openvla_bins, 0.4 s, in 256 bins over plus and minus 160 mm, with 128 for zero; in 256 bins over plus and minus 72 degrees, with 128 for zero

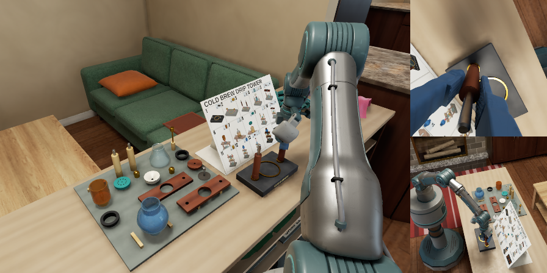R 299 34 1016, -1 83 56, -11 56 -82, 23. Base. Camera 713, 0 -83 -56

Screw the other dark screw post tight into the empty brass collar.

122 125 132 128 202 178 36 128 128 128
